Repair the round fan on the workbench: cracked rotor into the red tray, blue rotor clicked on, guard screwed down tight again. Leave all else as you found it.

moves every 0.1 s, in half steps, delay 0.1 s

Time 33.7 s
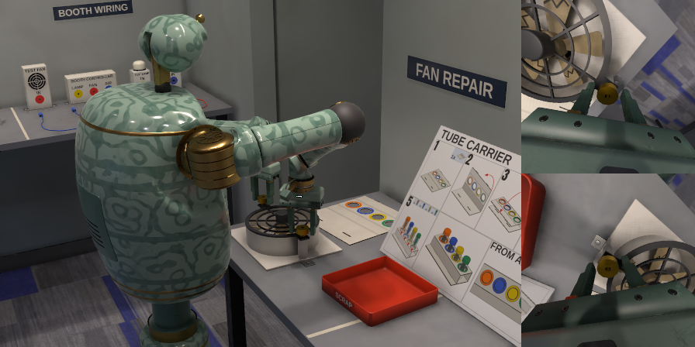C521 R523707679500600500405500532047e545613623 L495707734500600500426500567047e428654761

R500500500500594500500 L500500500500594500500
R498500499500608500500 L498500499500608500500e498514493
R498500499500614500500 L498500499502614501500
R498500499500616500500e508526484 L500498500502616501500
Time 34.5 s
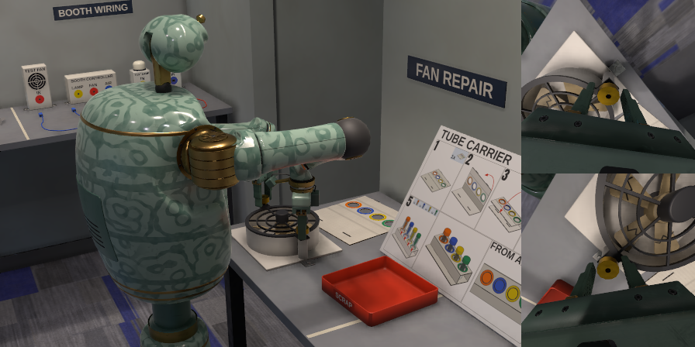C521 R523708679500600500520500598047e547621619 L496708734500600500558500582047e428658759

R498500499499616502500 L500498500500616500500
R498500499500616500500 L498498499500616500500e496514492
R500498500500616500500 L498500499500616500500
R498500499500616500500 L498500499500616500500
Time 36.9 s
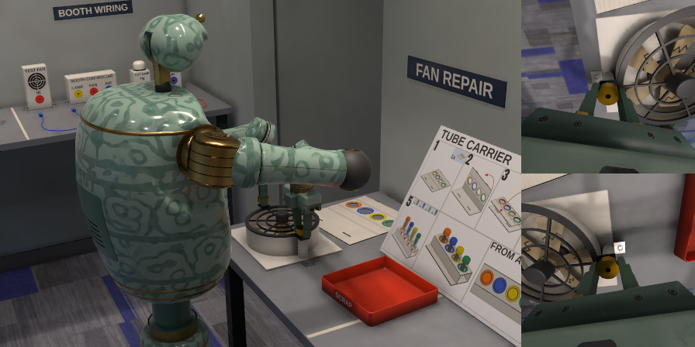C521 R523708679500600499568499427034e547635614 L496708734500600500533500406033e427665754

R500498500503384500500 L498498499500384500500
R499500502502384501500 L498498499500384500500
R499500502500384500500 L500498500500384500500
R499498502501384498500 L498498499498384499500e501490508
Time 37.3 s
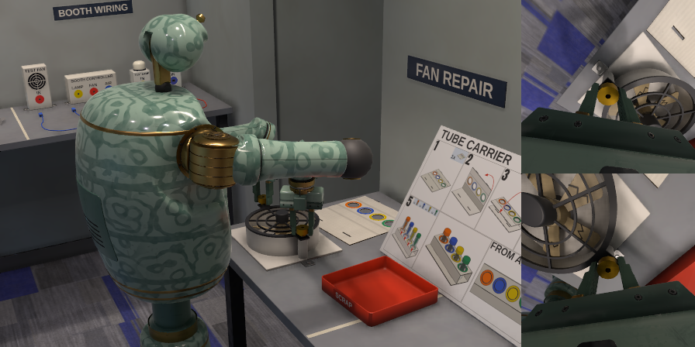C521 R523708679500600500600500491034e548630615 L496707734500600500587500451033e428663756

R499498502503384500500 L498498499498384499500
R499498502502384501500 L498498499500384500500
R499498502500384500500 L498498499500384500500
R499498502500384500500 L498498499500384500500e501490506
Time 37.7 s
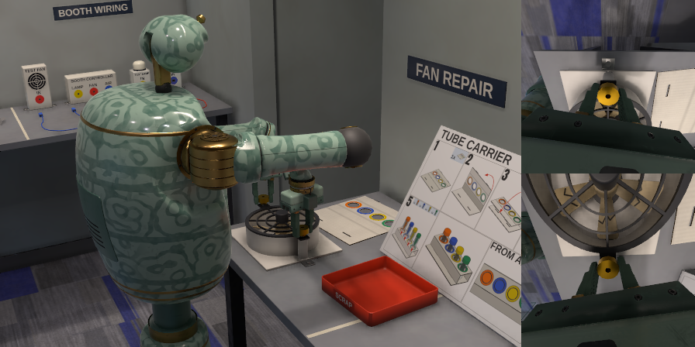C521 R523708679500600500573500568034e548625617 L496707734500600500595500532033e428660758

R499498502502384501500 L498498499498384499500
R499498502502384501500 L498498499498384499500
R497498500503384500500 L498498499500384500500
R498498499501384498500 L498498499500384500500
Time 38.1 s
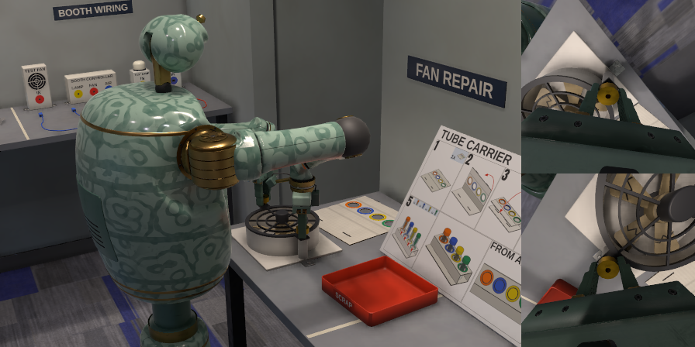C521 R524708679500600500499500600034e547620619 L496707734500600500540500592033e428657759

R500496500501384498500 L498496499498382499500e502490504
R498492499500386500500 L498492499498384499500
R498492499500392500500 L498492499500392500500
R498494499500406500500 L498494499500408500500
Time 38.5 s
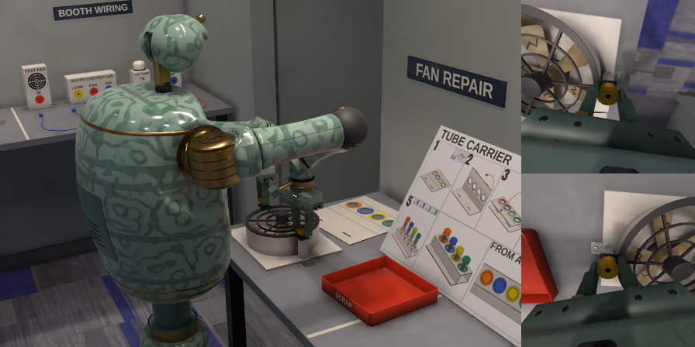C521 R523707679500600500426500567034e546615621 L496707734500600500459500591033e428655761

R500498500500442500500 L498496499500442500500
R500498500
hold
R498498499500500500500
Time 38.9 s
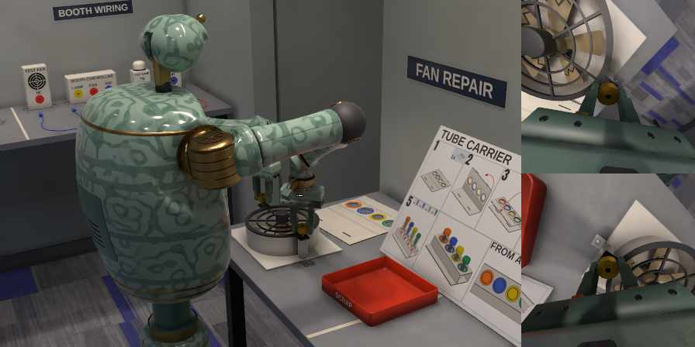C521 R523707679500600500404500528034e545613622 L496706734500600500423500564033e429653762

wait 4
R498498499
hold
hold
R500490497500500500508 L498492499500500500508
R498482496 L498484499
R497478497 L498478499
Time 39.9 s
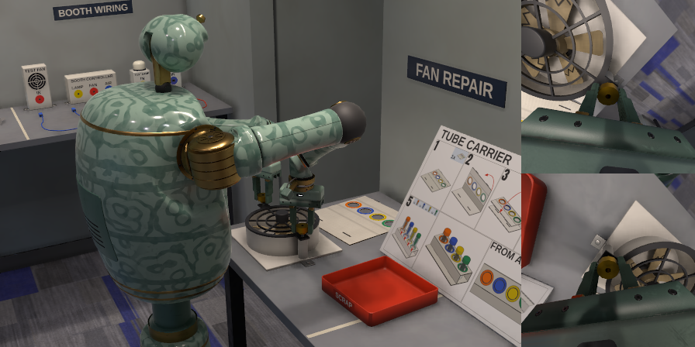C521 R523706679500600500404500528034e545612622 L496706734500600500424500565033e429652762

R494480498500500500508 L495478496500506500508
R477486494 L482486488500526500500
R456494487 L469494477500550500500e479508501
R439498483 L454500467500570500500e472512500
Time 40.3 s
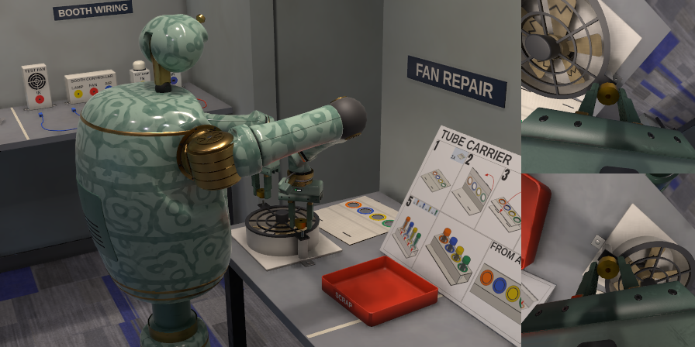C521 R522702678500600500404500528035e545610621 L494702733500600500429500570034e428650763

R428500480500502500500 L447500461500582500500e469512500
R427502479 L445500460499588502500e469508500
R431508480 L448504462500584503500e473510498
R449532486 L457524470502568501500
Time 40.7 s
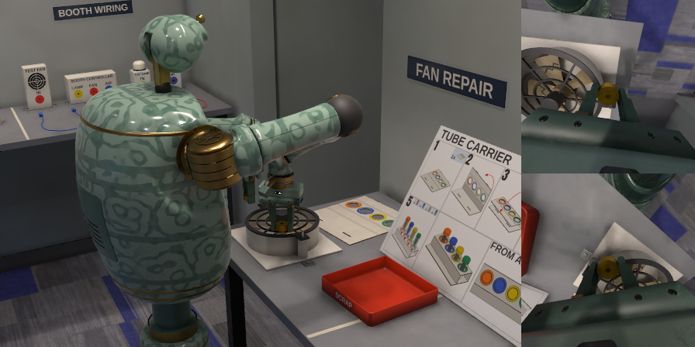C521 R506702674500600500404500529035e543609626 L483702725500600500485500599034e421653763

R468560492 L469548477500548500500
R487580497 L485574490499526502500
R497586497 L495588496
R498570499 L498578499
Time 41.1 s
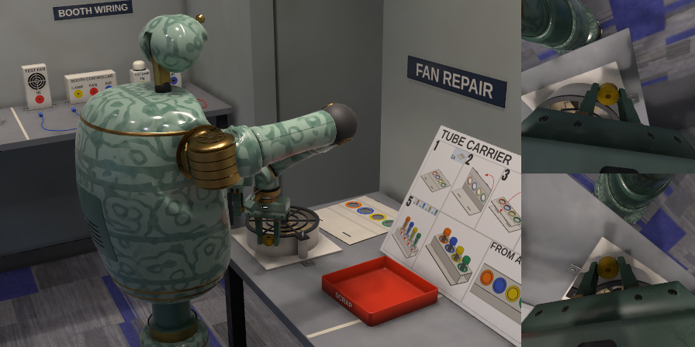C521 R500713673500600500404500529035e541617630 L477711721500600500514500599034e417658760

R498544499 L498554499
R500522500 L500530500
R501510498 L500516500
hold
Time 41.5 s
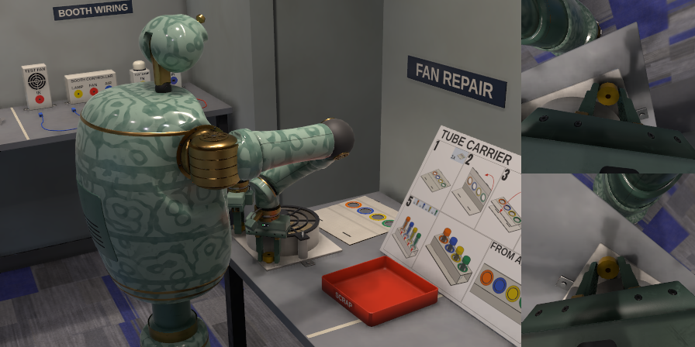C521 R500724673500600500404500529035e540625632 L477724721499600500515500599034e415664756

hold
R498502499500500500514 L500504500500500500515
hold
hold
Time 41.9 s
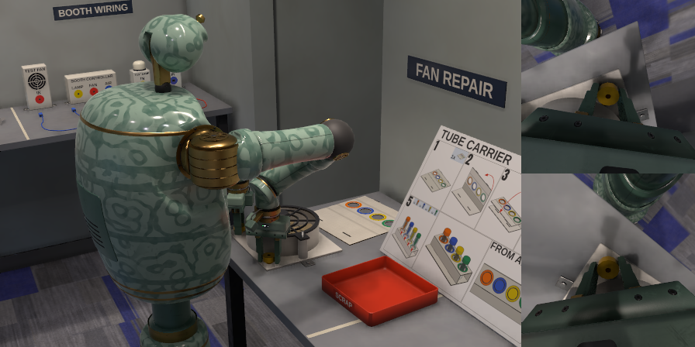C521 R500725672500600500404500529049e540626632 L477725721500600499515501599049e415665756

hold
R500496500 L500496500
R500486500 L500486500
R500472500 L500470500
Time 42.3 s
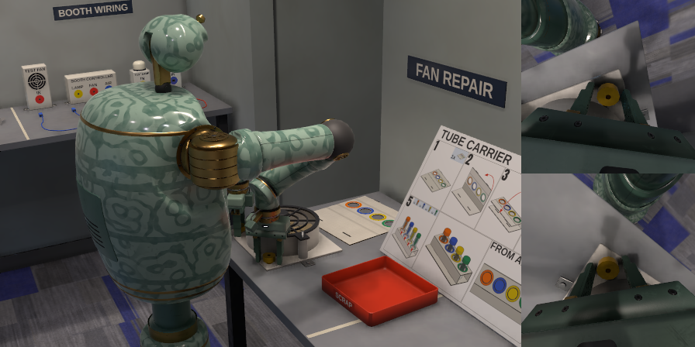C521 R500724672500600500404500529049e540625632 L477724721500600500515501599049e415664757

R501442498 L501440498
R501414498e511440483 L500414497
R503398497499502502500e513434475 L501402498
R509400492497506500500 L503408497
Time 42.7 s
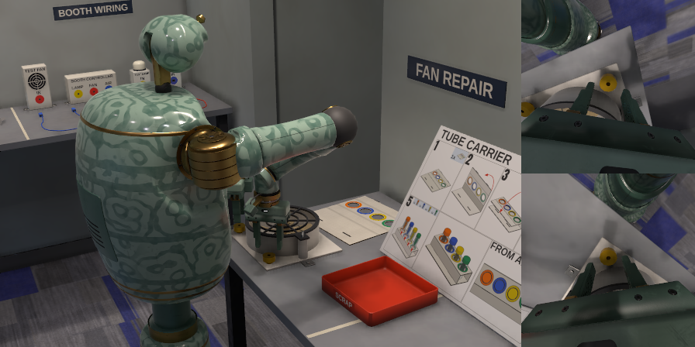C521 R501708672500600501404500529049e542614628 L478708721500600500515500599049e417657761

R529416480498516499500 L518434491
R552440468500528500500 L535464482
R573468456499538502500 L562488468e573512480
R586488446499544502500 L583496459500500500512e591518469
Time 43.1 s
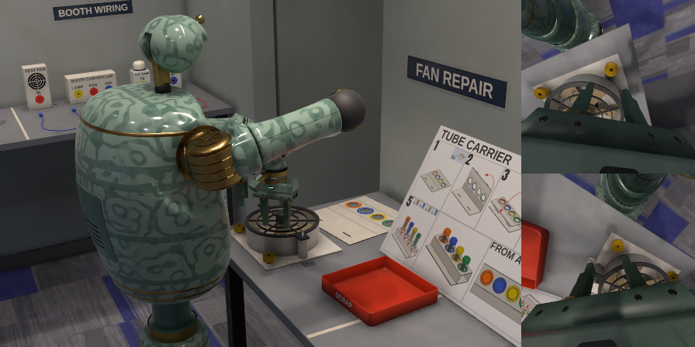C521 R510695667500600500411500546049e547604616 L485699718500600500515500599049e428654761

R587498445500546500500 L594498456e600516461
R580500450500542500500 L592500454
R558500465498532499500 L583498459
R535500477498520499500 L565498468
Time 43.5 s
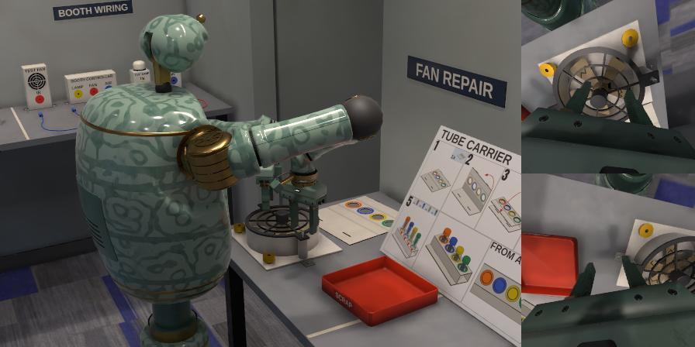C521 R526695656499600500428499570049e551604599 L503699709499600500515500599061e448656753

R515500491 L539500481
R504498498 L518500491
hold
hold
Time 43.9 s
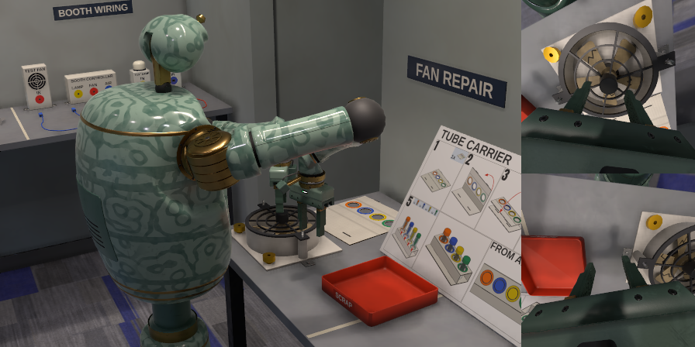C521 R528695655500600500431500572049e551604597 L509699706500600500515500599061e453656750

hold
hold
L500500500500502500500
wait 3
L498504499
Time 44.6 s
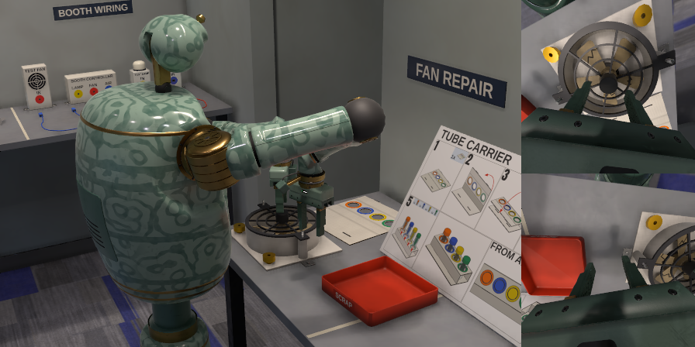C521 R528695655500600500431500572049e551604597 L509699706500600500516500599061e453656750

L498512499
L498524499
L500532500
L499532502e490528487
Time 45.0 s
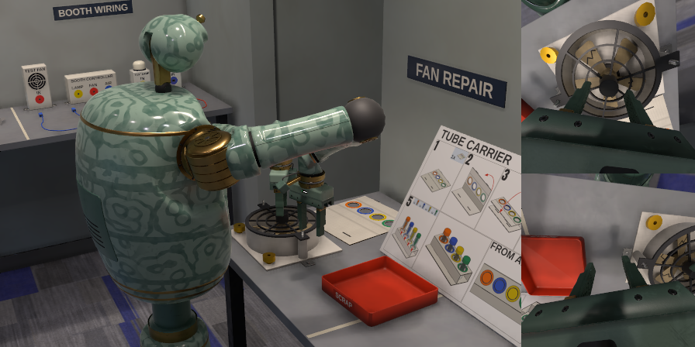C521 R528695655500600500431500572049e551604597 L509703706500600500515500599061e452658749

L497526500
L498514499
hold
L500500500
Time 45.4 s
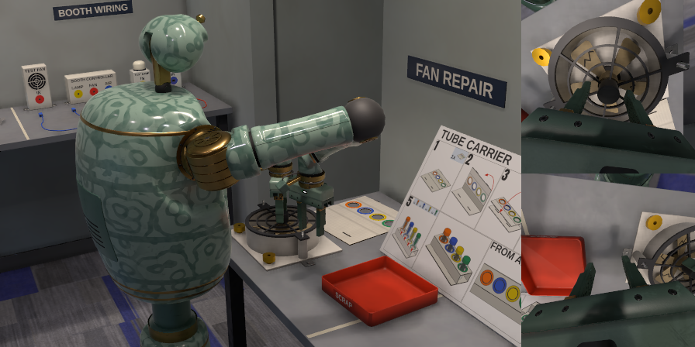C521 R528695655500600500431500572049e551604597 L509707706500600500516500599061e450662748

L500500500500500500460
L500500500500500500460
L498498499500500500460
L498498499500500500490
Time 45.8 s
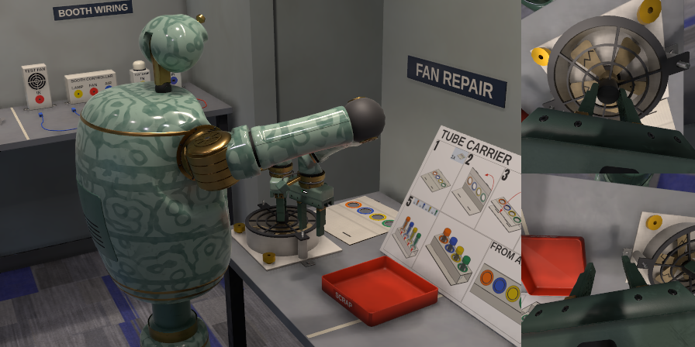C521 R528695655500600500431500572049e551604597 L509708706500600500516500599034e450662747

L498500499500500500490
L500500500500500500490
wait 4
L498492499
L498484499
L500470500
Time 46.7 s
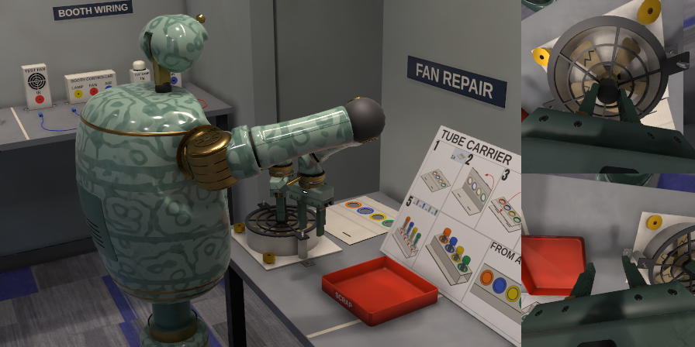C521 R528695655500600500431500572049e551604597 L509707706500600500516500599034e450662748

L500460500
L500454500
R498500499500502500519 L500454503
L507468511
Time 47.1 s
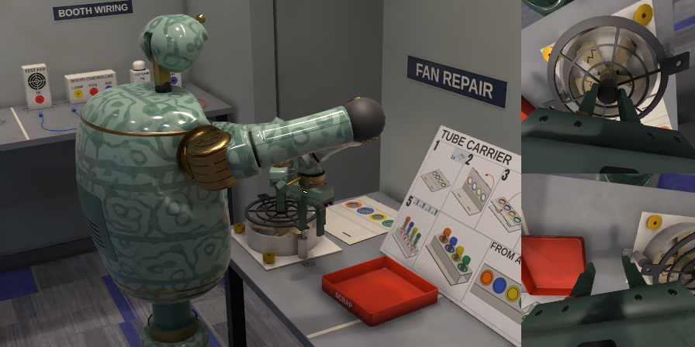C521 R528695655500600500431500572050e551604597 L509699706500600500516500599034e452656750

R499500502500500500500 L515486526
R496500507 L532496550e498504499
R493502518 L545498571
R484504541 L551500583
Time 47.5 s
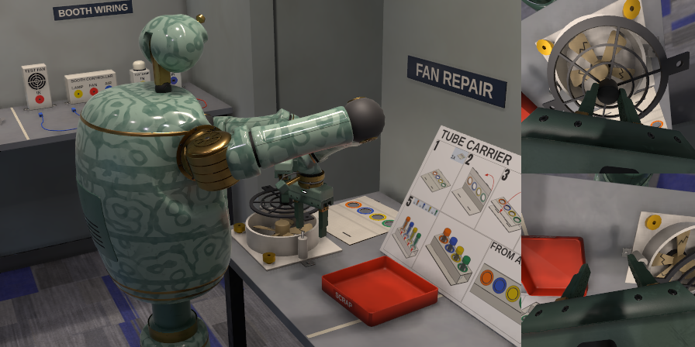C521 R528695656500600500431500572068e551604598 L514696714499600499516501599034e453653751

R475508568 L554500589
R469510588 L555498590
R465512596 L557498591e527496483
R464512597 L557498588
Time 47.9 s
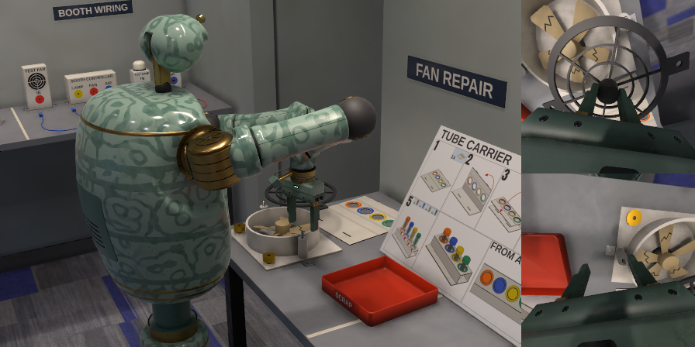C521 R523697671500600499431500572068e549607611 L525696732499600499516501599034e456653750

R464512597 L555500587
R463512599 L552498585
R464512597 L548498576
R466512591 L534498554
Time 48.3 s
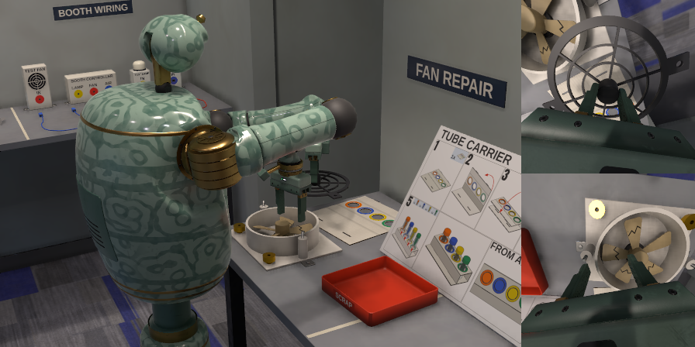C521 R515700691500600499431500572068e541612630 L536696750499600499515501599034e464649745

R471508582 L519498531
R480504556 L508498512
R489502529 L503498503
R497502510
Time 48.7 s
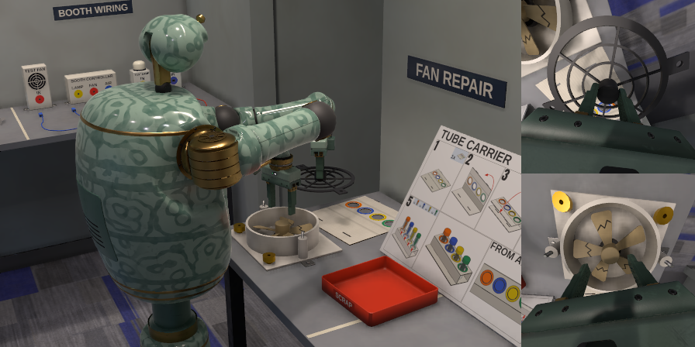C521 R510702706500600499431500572068e531617643 L540696756500600499515501599034e469645742

R500500503
hold
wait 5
L498496499
hold
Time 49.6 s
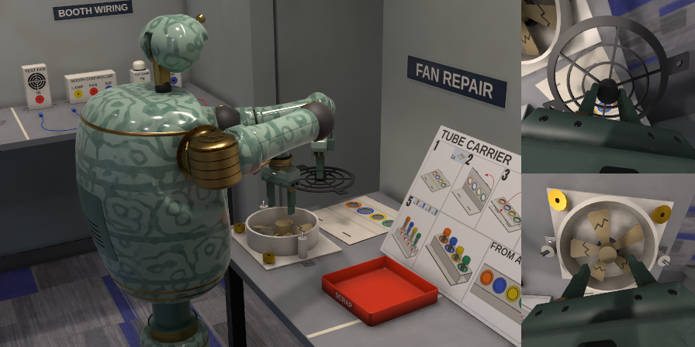C521 R510702707500600500431500572068e530618644 L540696756500600500515500599034e469645742

hold
hold
R500506500500500500487
R500516500
R501532498
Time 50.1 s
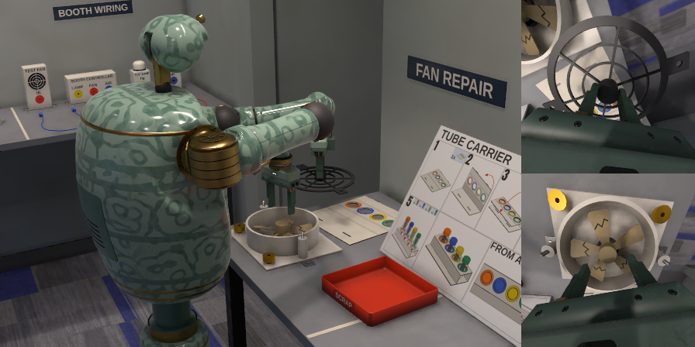C521 R510702707500600500431500572056e530618644 L540696756500600500515500599034e469645742

R501546498
R500552500
R498550499
R498534499
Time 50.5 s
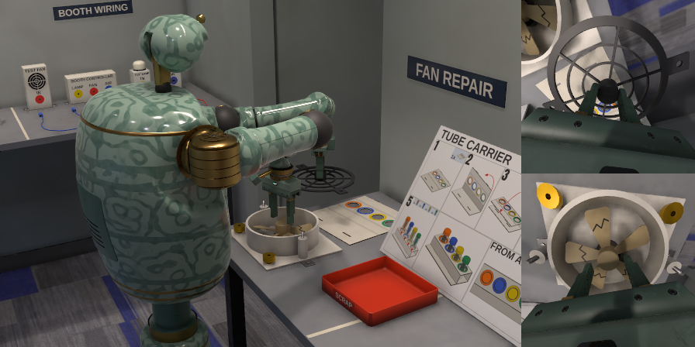C521 R510711707500600499431500572055e529624645 L540696755500600500515500599034e469645742

R498518499
R500506500
R500502500
hold
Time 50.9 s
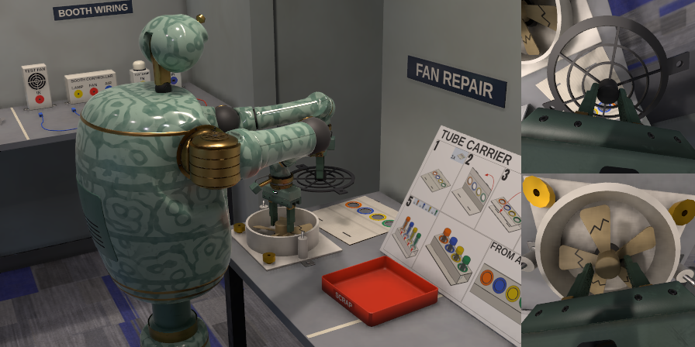C521 R510716707500600500431500572055e528628645 L540696755500600500515500599034e469645742

R498498499500500500460
R498498499500500500460
R498498499500500500460
hold
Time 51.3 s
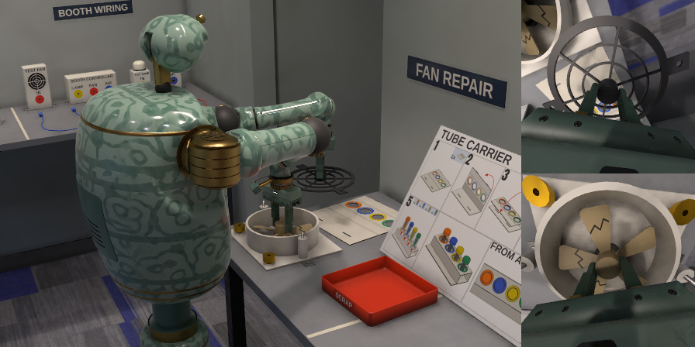C521 R510716707500600500431500572040e528628645 L540696755500600500515500599034e469645742

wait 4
R498494499
R498486499
R498476499
R500470500
R500464500
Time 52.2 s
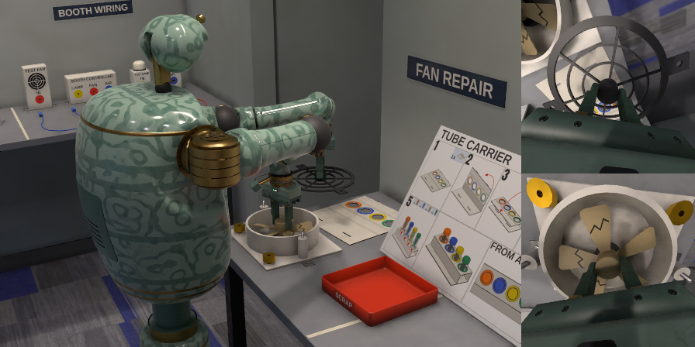C521 R510714707500600500431500572040e528626645 L540696755500600500515500599034e469645742

R500460500
R498448499
R500434497
R502422494
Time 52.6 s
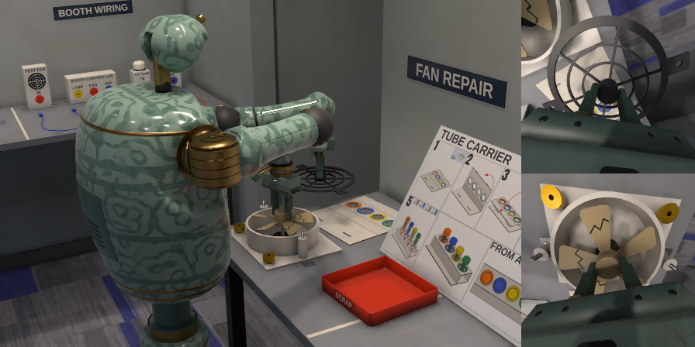C521 R510705707500600500431500572040e529620644 L540696756500600500515500599034e469645742

R507422488500502500500
R525444464500506500500
R544468438500510500500
R563488414500514500500
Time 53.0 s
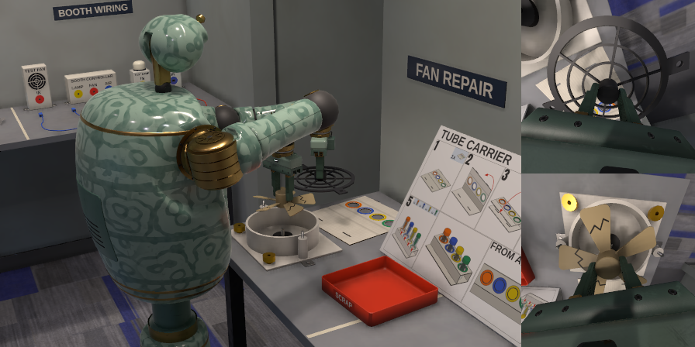C521 R514690702500600500433500574040e536608636 L540696756500600500515500599034e469645742

R574496401499518502500
R578500393497518500500
R578500393497518500500
R578500393498518499500
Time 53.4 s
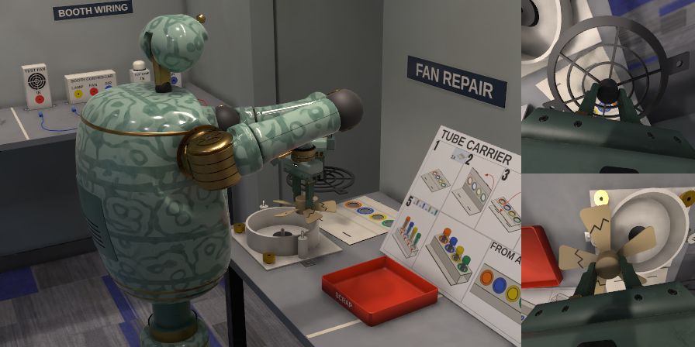C521 R529689682500600500442500582040e547604615 L540696755500600500515500599034e469645742

R576500392500518500500
R578500390498518499500
R579502392497520500500
R578502393498520499500
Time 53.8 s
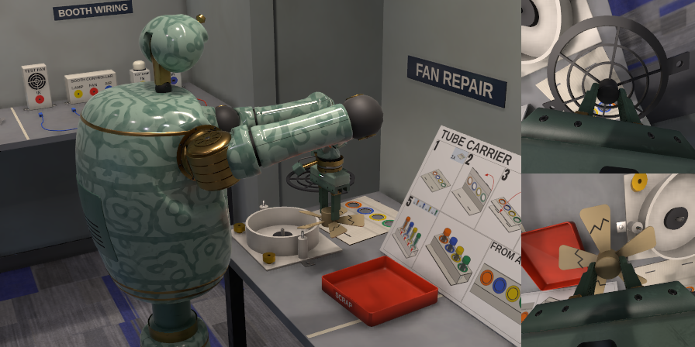C521 R542689662500600501452499588040e551603598 L540696755500600500515500599034e469645742

R578500393498518499500
R577500395498518499500
R574500398500518500500
R561502413500514500500e487522419
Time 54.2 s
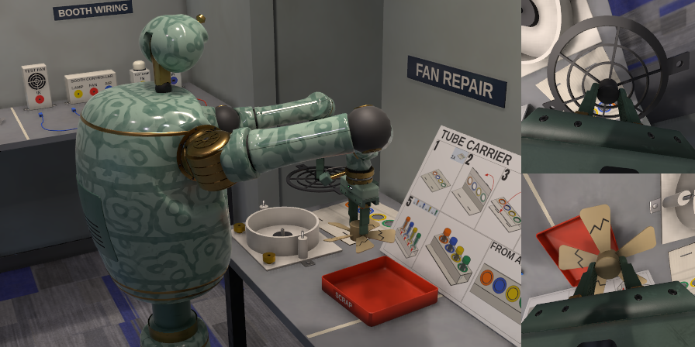C521 R560689638500600500466500594040e550604571 L540696755500600500515500599034e469645742

R545500436498510499500e489522441
R526500465e495516472
R511500486e498506490
hold
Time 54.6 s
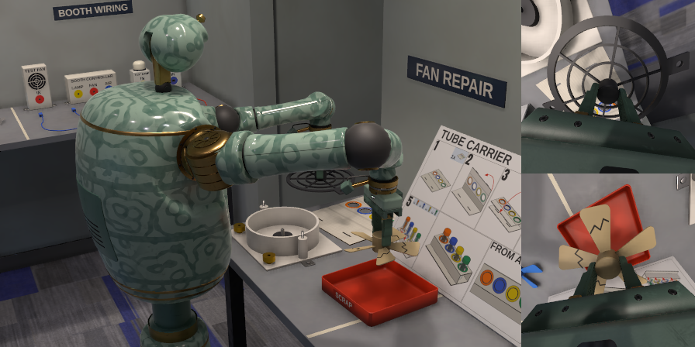C521 R568689627500600500471500596040e549607563 L540696755500600500515500599034e469645742

hold
hold
hold
hold
hold
